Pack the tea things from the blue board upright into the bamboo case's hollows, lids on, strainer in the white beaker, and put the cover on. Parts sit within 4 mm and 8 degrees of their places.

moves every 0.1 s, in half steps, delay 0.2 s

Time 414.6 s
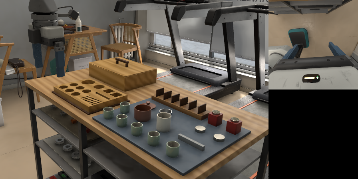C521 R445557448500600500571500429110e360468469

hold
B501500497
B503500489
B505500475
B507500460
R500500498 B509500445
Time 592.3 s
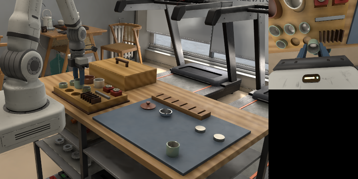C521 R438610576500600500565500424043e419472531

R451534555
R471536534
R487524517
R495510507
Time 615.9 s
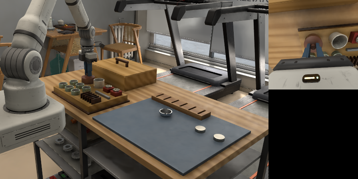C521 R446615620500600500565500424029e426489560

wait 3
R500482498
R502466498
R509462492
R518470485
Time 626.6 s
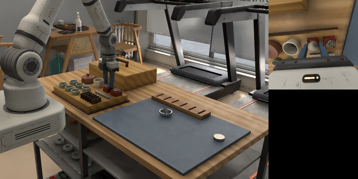C521 R476619588500600500565500424040e442485545

R500524498
R500530498
R500532498
R498528498
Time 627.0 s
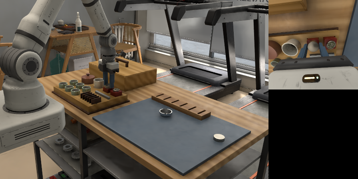C521 R476620588500600501565501424041e443486546

R498526498
R498518498
R498510498
R498504498
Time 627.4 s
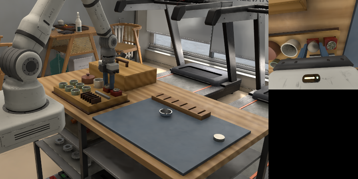C521 R476620588500600501565501424040e443486546

R498500498
hold
R500500500
hold
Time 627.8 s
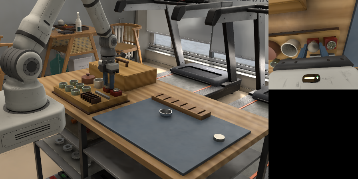C521 R476620588500600500565500424040e443486546

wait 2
R500504500
R500510500
R500518500
R500524500
R500530500
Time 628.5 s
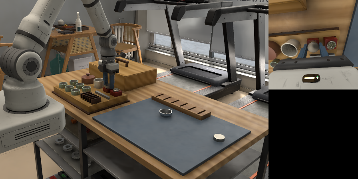C521 R476620588500600501565500424040e443486546

hold
hold
R500522500
R500514500
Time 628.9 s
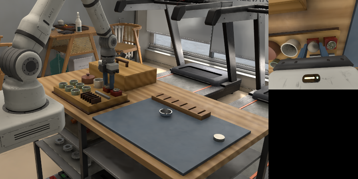C521 R476620588500600501565500424040e443486546

R500508500
R500504500
R500502500
hold
